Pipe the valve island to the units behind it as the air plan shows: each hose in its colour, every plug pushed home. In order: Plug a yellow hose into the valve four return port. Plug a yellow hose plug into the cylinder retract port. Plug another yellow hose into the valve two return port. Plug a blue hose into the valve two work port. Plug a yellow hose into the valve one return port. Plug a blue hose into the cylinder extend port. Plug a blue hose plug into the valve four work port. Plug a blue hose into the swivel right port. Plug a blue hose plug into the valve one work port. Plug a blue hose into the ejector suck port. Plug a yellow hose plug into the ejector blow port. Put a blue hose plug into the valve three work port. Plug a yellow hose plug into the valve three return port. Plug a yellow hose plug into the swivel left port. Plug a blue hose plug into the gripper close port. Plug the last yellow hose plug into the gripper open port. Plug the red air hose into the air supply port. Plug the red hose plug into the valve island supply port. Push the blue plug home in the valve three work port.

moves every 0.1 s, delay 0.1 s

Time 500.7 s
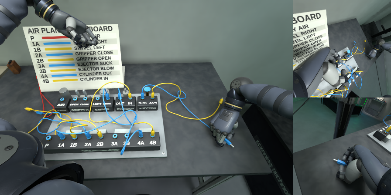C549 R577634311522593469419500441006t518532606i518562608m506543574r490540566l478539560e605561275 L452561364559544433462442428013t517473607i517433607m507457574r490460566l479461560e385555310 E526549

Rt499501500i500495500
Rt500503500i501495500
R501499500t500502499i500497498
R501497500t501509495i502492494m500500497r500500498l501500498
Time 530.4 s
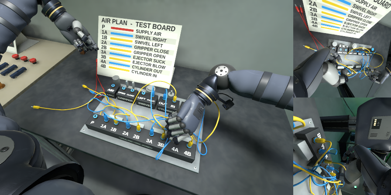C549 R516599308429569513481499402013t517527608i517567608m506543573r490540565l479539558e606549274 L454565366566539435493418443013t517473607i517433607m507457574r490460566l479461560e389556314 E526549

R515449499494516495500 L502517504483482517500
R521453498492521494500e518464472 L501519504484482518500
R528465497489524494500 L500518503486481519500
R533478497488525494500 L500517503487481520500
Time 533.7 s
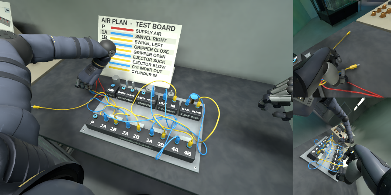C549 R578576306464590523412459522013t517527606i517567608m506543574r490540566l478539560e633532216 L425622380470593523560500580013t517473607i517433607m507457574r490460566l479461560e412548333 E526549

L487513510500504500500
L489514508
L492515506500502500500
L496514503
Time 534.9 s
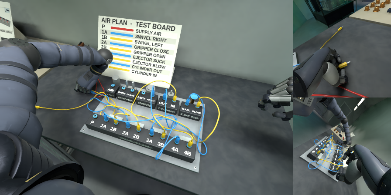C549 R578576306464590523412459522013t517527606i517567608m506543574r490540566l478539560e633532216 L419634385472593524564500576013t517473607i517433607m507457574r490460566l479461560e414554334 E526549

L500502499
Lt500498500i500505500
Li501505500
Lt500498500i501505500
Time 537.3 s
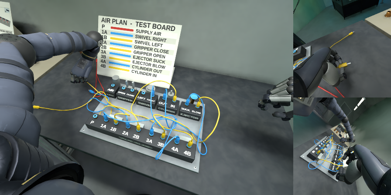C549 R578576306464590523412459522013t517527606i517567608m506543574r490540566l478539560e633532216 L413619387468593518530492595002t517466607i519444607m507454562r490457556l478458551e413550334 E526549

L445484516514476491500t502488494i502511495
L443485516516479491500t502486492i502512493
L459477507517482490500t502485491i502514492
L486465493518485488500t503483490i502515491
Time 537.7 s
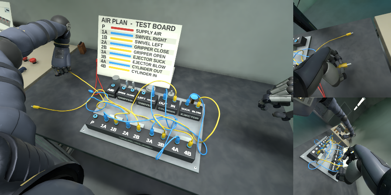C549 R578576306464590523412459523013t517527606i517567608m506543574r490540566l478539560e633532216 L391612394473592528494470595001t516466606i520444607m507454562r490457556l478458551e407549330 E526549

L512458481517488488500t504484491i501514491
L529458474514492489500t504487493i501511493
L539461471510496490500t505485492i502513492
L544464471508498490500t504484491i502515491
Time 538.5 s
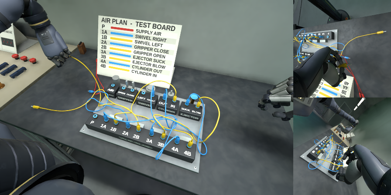C549 R578576306464590523412459522013t517527606i517567608m506543574r490540566l478539560e633532216 L417580374496584554464448577001t516465606i520445607m507454562r490457556l478458551e381549303 E526549

L550482468502502484500
L553488471501503482500
L556495477500503480500
L559502485500503477500
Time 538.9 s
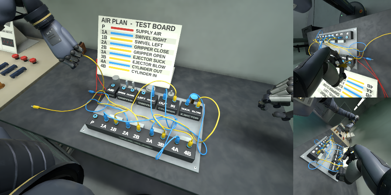C549 R578576306464590523412459522013t517527606i517567608m506543574r490540566l478539560e633532216 L440573361517580557454455576000t516465606i520445607m507454562r490457556l478458551e378551298 E526549

L561509493500503475500
L560515499499502475500
L560519504500501474500
L559522507501500474500
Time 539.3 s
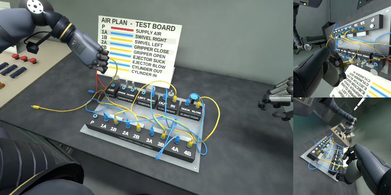C549 R578576306464590523412459522013t517527606i517567608m506543574r490540566l478539560e633532216 L466576359544569557443474577000t516465606i520445607m507454562r490457556l478458551e378551299 E526549

L557527507501500475500
Re500501500 L554533507502499477500e513496521
L544539506502498481500
L532542505502498487500
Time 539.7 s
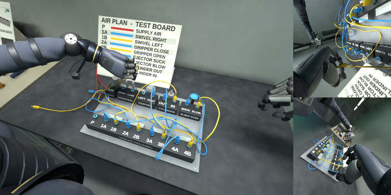C549 R578576306464590523412459523013t517527606i517567608m506543574r490540566l478539560e633532216 L490587362564549559436493576000t516465606i520445607m507454562r490457556l478458551e382551305 E526549

L520544503501498492500
L511538501
L506531500500500498500
L504521499t504484491i502515491
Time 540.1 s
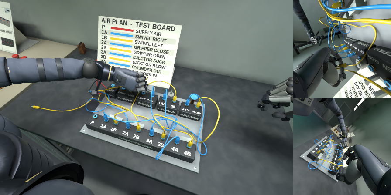C549 R578576306464590523412459523013t517527606i517567608m506543574r490540566l478539560e633532216 L498604363568542561433499575000t516465606i520445607m507454562r490457556l478458551e388553313 E526549

L502513499t504489494i501511494r499499499
L501505500t504492496i501507496
hold
hold
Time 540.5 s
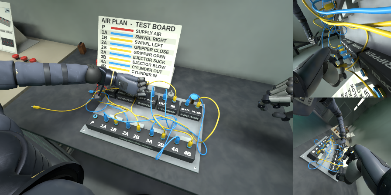C549 R578576306464590523412459522013t517527606i517567608m506543574r490540566l478539560e633532216 L499608363568541560434500575001t517465606i521444607m507454562r490457555l478458551e389555315 E526549

Lt502492496
hold
L500500499500500499500
L501502499497500496500
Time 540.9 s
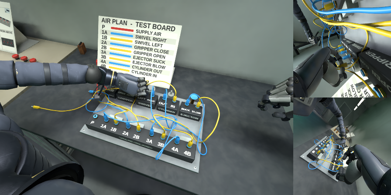C549 R578576306464590523412459522013t517527606i517567608m506543574r490540566l478539560e633532216 L499608363568541560434500575001t517466606i520444607m507454562r490456555l478458551e389555315 E526549

L502504500494500494500
L501505500
L500505500499500498500
L500505500
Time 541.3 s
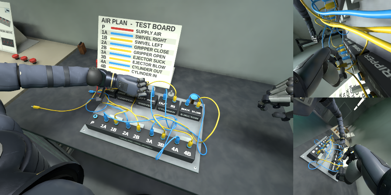C549 R578576306464590523412459523013t517527606i517567608m506543574r490540566l478539560e633532216 L499610363571540558434508575001t517466606i520444607m507454562r490456555l478458551e390557315 E526549

L500505500500500500500
L499504499
L498503499
Lt502491495i500509495r500500501
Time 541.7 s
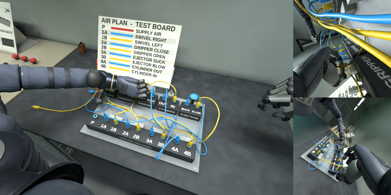C549 R578576306464590523412459522013t517527606i517567608m506543574r490540566l478539560e633532216 L499611363571540558434508575001t517465606i520444607m507454562r490456555l478458551e390558316 E526549

L499502500t503489495i501511494
Lt503487493i502512493
Lt503489495i502511495
L500501500499500500500t504486493i503513493
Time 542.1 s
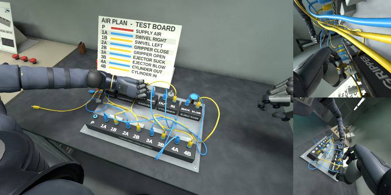C549 R578576306464590523412459522013t517527606i517567608m506543574r490540566l478539560e633532216 L499612363571540558434508575001t516465606i519444607m507454562r490457556l478458551e390558316 E526549

L500502500497500503500t504485491i503514491
L500504500495501505500t504483490i504516489
L500506500494501506500t504482490
L499507500494501507500
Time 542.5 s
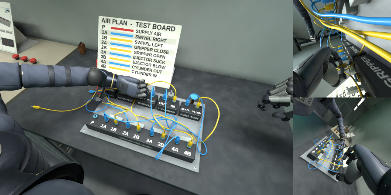C549 R578576306464590523412459522013t517527606i517567608m506543574r490540566l478539560e633532216 L499613363569546556434509575001t516465606i519444607m507454562r490457556l478458551e391557317 E526549

L499508500495500507500
L498510501496500505500
L498511501497500503500
L498512501
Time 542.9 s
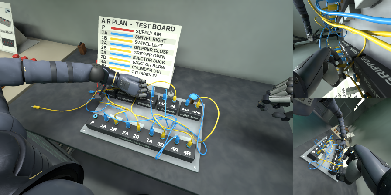C548 R578576306464590523412459522013t517527606i517567608m506543574r490540566l478539560e633532217 L499614364566554552434508575000t514465605i519444607m507454562r490457556l478458551e393555319 E526549

L498511501
L498511501
hold
hold
L498506500
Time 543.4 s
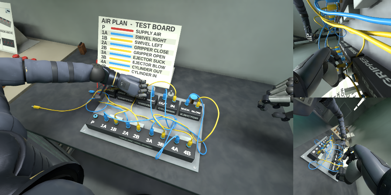C548 R578576306464590523412459522013t517527606i517567608m506543574r490540566l478539560e633532217 L499615364566555552434508575000t513464605i519444607m507454562r490457556l478458551e393555320 E526549

L498503500t506488494i503512493m500501503r500501501l500501501
L498502500t505497499i501502498m500501506r500501504l501501503
L498500500t504504501i499494500m499501510r500502505l501502507
L500493501502500502500t504505501i499493500m499501508r500502508l501501505e499492501
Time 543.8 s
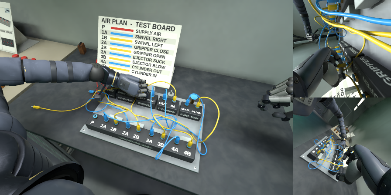C549 R578576306464590523412459522013t517527606i517567608m506543574r490540566l478539560e633532216 L498614363565555552434508574000t514465605i518443607m507456567r490458559l478459553e393555319 E526549

L501485501505500504500t503505502
L502483501505500504500t501502501m500500502r500501503l500500502
L501488499503500503500i500500501m500500502r500500502
L500494499i500501500r500500501
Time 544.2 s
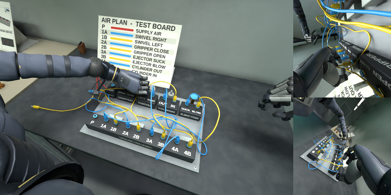C549 R578576306464590523412459522013t517527606i517567608m506543574r490540566l478539560e633532216 L499609364563556555434501575008t518470607i518436607m506456573r490460565l478460558e392551318 E526549

Lt500499500i500501500l500500501
L499500501
hold
Lt500496500i501504500
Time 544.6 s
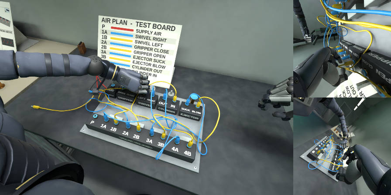C549 R578576306464590523412459522013t517527606i517567608m506543574r490540566l478539560e633532216 L499608364562556555434500575007t518469607i518437608m506457574r490460566l478460559e392550318 E526549

Li501505500
Li500505500
Lt499498500i500505500
Li500505500
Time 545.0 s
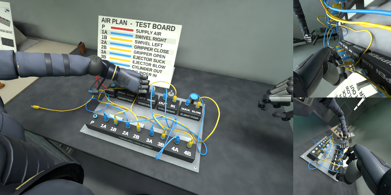C549 R578576306464590523412459522013t517527606i517567608m506543574r490540566l478539560e633532216 L499608364562556555434500575001t518465607i518442608m506457574r490460566l478460559e392550318 E526549

Lt500498500i501505500
Lt500498499i501505499
Lt500497500i501505499
Lt500497500i500505499
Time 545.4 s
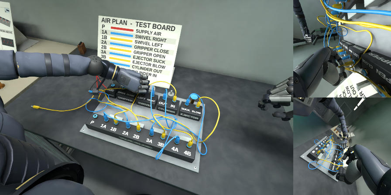C549 R578576306464590523412459522013t517527606i517567608m506543574r490540566l478539560e633532216 L499608364562556555434500575000t518463607i519447608m506457574r490460566l478460559e392550318 E526549

Lt500496500
Lt500497499i500501499
Lt501492495i502508495m500500499r500500499
Lt502486491i503514490m500500497r500500497l501500498
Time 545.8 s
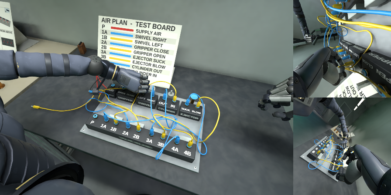C549 R578576306464590523412459522013t517527606i517567608m506543574r490540566l478539560e633532216 L499608364562556555434500575000t518462607i519447609m506457574r490460566l478460559e392550318 E526549

L500503500t503481487i504519486
L500506500m500500497r500500497l501499497
L500508500t502483489i503516488m500500497r500500497
L500511500m500500497l501500498
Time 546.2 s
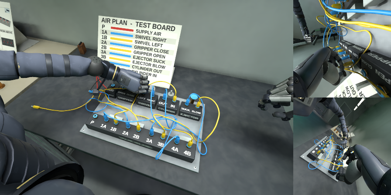C549 R578576306464590523412459522013t517527606i517567608m506543574r490540566l478539560e633532217 L499608364562555555434500575000t518460605i519450607m506457571r490460563l479460556e392550318 E526549

L500513500m500500497r500500497l500500498
L499514501i503516489m500500497l500500498
L499514500m500500497r500499497l500500498
L498515500m500500497r500499497l500499498
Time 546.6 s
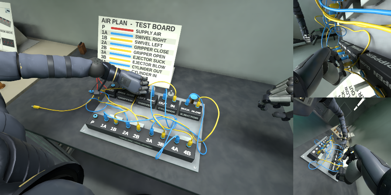C548 R578576306464590523412459522013t517527606i517567608m506543574r490540566l478539560e633532217 L499610364562555556434500575000t518460605i520450606m506456567r490460560l479460554e393551319 E526549

Lm500500497l500499498
Lt502484491i503515490m500499498r500499498l500499498
Lt502487493i503513493r500499499
Lt502490495i502510495m500499500l501500500
Lt501493497i501507497m500500502r500499501l501500501
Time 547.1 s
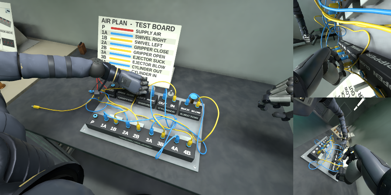C548 R578576306464590523412459522013t517527606i517567608m506543574r490540566l478539560e633532217 L499610365562555556433500575000t517460605i519450606m506456563r490458556l478458551e393551320 E526549

Lt501496498i501505498m500500503r500500503l500501502
Lt501498500i500504499m500501504r500501504l500501503
L497510500t500496499m500501503l500501503
L497505500i500505498m500500502
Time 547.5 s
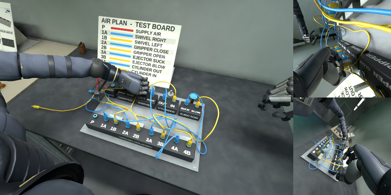C548 R578576306464590523412459522013t517527606i517567608m506543574r490540566l478539560e633532217 L499610364562555556434500575000t516460605i520449607m506456567r490459560l478460554e393551320 E526549

L498502501t502495498i501506497
L498500501t502494497i501507496
hold
Lt502496499i501505498
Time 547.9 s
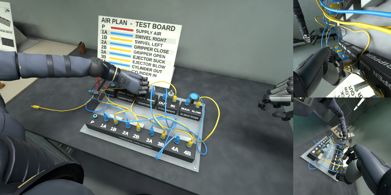C549 R578576306464590523412459522013t517527606i517567608m506543574r490540566l478539560e633532216 L499610364562556555434500575000t516460605i519449607m506456568r490459561l478460555e392550319 E526549

Lt502496498i501506497
Lt502495498
L500500501t502494497i501507496
hold
Lt503493497i502508496
Lt503492496
L500500500i502509495m500500499
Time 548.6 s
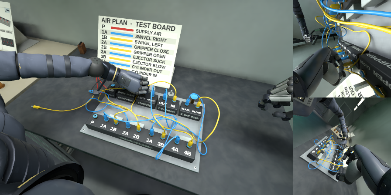C549 R578576306464590523412459522013t517527606i517567608m506543574r490540566l478539560e633532216 L499610364562556555434500575000t516460605i519449607m506456568r490459561l478460555e392550318 E526549

Lt503491495r500499499l500500499
Li502510494
Lt503490495
Lt503489494i502511493m500500499
Lt503492496i502508495m500499500l501500500
Lt502501499i500498498m500500503r499500502l501500502
Lt501510502i498487500m500501506l501502503
Lt501512501i498485500m500500504r500503504l501502503
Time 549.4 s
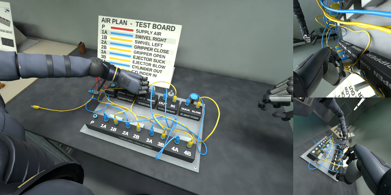C549 R578576306464590523412459522013t517527606i517567608m506543574r490540566l478539560e633532216 L499610364562556555434500575000t516461605i519447607m506456569r490458561l479460555e392550318 E526549

Lt501512502i498486501m500500502r500502504l500501503
Lt500506500i499494501m500500502
Lt500502500i500499501m500500503
Li500501500r500499501l500499501
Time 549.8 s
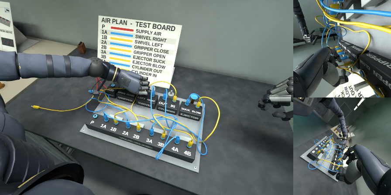C549 R578576306464590523412459522013t517527606i517567608m506543574r490540566l478539560e633532216 L499610364562556555434500575014t517474607i517432608m506457573r490460565l479461559e392551318 E526549

L497497497t500499500
L492493493r500500501
L487484489
L484474486
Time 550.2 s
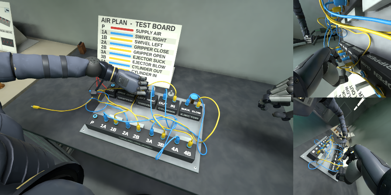C549 R578576306464590523412459523013t517527606i517567608m506543574r490540566l478539560e633532216 L497608361562556555434500575013t517473607i517433608m506456575r490460566l478461560e390550316 E526549

L485461489500501501500
L490449495500502504500
L489447503500506510500
L483454510500511519500
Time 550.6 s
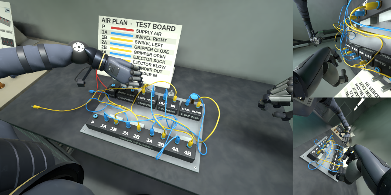C549 R578576306464590523412459522013t517527606i517567608m506543574r490540566l478539560e633532216 L491589358561558554436497576013t517473607i517433608m506456575r490460566l479461560e384549308 E526549

L476473514500514525500
L472496515500515527500e520477521
L469512515498516528500e522478521
L467517514497516528500e524480521
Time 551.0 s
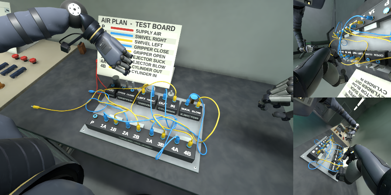C549 R578576306464590523412459522013t517527606i517567608m506543574r490540566l478539560e633532216 L479582363547577543457478587013t517473607i517433608m506456575r490460566l479461560e389542313 E526549

L466519513496516528500
L465520512495515528500
L465522512493515528500
L464524512492514529500
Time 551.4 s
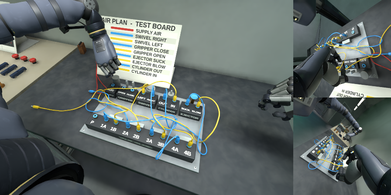C549 R578576306464590523412459523013t517527606i517567608m506543574r490540566l478539560e633532216 L463591368520593529488473595013t517473607i517433608m506456575r490460566l479461560e399535322 E526549

L465525512491513529500
L466525512491512528500
L469526511491511526500e535501520
L473527510491509524500
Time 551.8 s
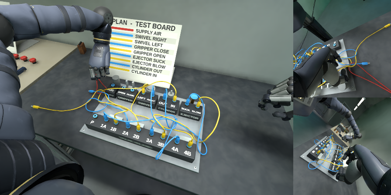C549 R578576306464590523412459523013t517527606i517567608m506543574r490540566l478539560e633532216 L447601372485598516515486598013t517473607i517433608m506456575r490460566l479461560e411533330 E526549

L481528507493506518500
L490530504495504511500
L495526501
L498519500
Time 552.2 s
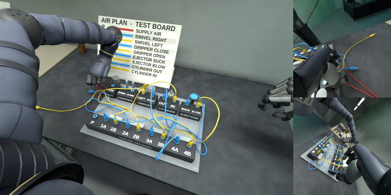C549 R578576306464590523412459523013t517527606i517567608m506543574r490540566l478539560e633532216 L439613375464593509524500597013t517473607i517433608m506456575r490460566l479461560e423537337 E526549

L500511500
hold
hold
L500501500500501500500
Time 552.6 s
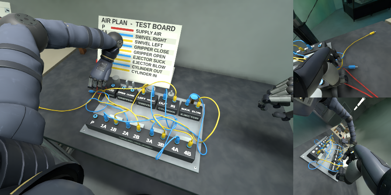C549 R578576306464590523412459522013t517527606i517567608m506543574r490540566l478539560e633532216 L439617375464593509525500597013t517473607i517433608m506456575r490460566l479461560e425540338 E526549

L496505499500504501500
L492511499500507501500
L488516499500511500500
L486519499500513500500e488511497
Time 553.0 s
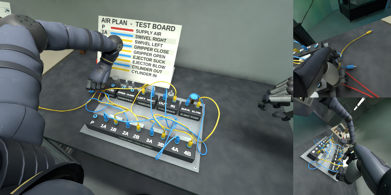C549 R578576306464590523412459522013t517527606i517567608m506543574r490540566l478539560e633532216 L436620375464593512532500595013t517473607i517433608m506456575r490460566l479461560e424541338 E526549

L487520499500511500500e489512497
L490520500500508500500e493512498
L495517500500505500500e497512500
L498514500e498512500
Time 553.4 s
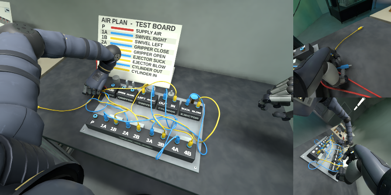C549 R578576306464590523412459523013t517527606i517567608m506543574r490540566l478539560e633532216 L432629375466593517546500589013t517473607i517433608m506456575r490460566l479461560e420545337 E526549

L499511500
L499509500
hold
hold
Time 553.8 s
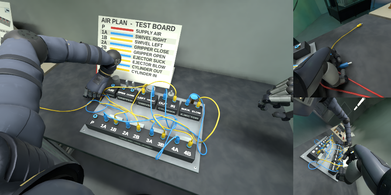C549 R578576306464590523412459522013t517527606i517567608m506543574r490540566l478539560e633532216 L431633375466593517546500589013t517473607i517433608m506456575r490460566l479461560e420549337 E526549

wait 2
L500501500t500495500i500505500
hold
Li500505500
Li501505500
